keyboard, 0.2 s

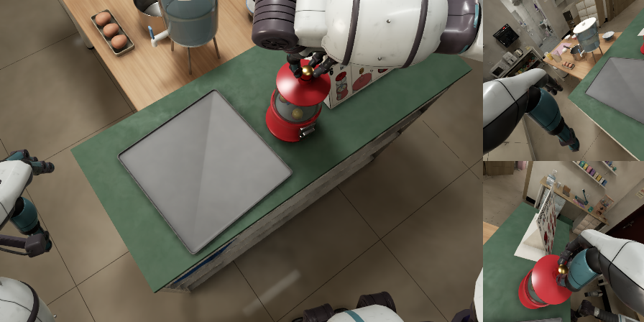R 178 700 500, 0 100 0, 94 0 34, 21, tips 22 37 153, 34 79 154, 9 79 155. L -334 636 155, 0 100 0, 21 0 -98, 119, tips 21 14 152, 30 -130 154, 6 -130 154. Camera 962, 3 93 36, 100 -3 0

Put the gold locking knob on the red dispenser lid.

R> d1 q10 thumb -1 -5 1 index 1 4 1 middle 0 4 1
